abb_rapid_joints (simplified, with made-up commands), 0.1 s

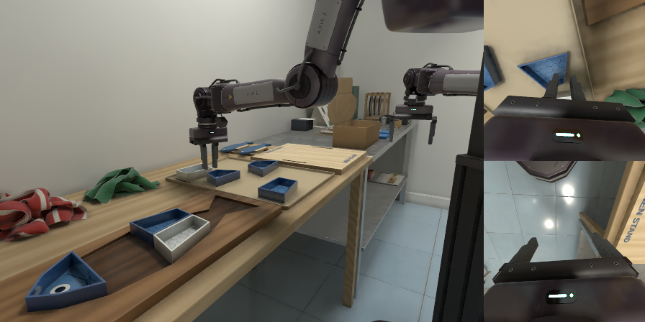R joints -11 1 0 108 13 -96 30, 392 -245 109, 0 0 -100, 68 73 0, 110. L joints 11 7 31 76 0 -88 -17, 450 461 67, 0 1 -100, -25 97 1, 22. Torso joints 836. Base. Camera -477 589 314, 94 -24 -25, -25 -97 -3
T_ROB_R: MoveAbsJ [-11.2,1.4,-0.1,107.6,13.3,-96.4,30.4], v10, fine, tool0;
T_ROB_R: g_MoveTo 110.0;
T_ROB_L: MoveAbsJ [10.6,6.9,30.9,75.7,-0.3,-88.0,-16.7], v10, fine, tool0;
T_ROB_L: g_MoveTo 22.4;
Set_torso [836.0];
Set_base [0.0,0.0,0.0];

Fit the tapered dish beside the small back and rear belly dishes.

T_ROB_R: MoveAbsJ [-11.2,1.4,-0.1,107.5,13.3,-96.4,30.5], v10, fine, tool0;
T_ROB_L: MoveAbsJ [10.8,6.8,31.4,75.2,-0.5,-87.7,-16.9], v20, fine, tool0;
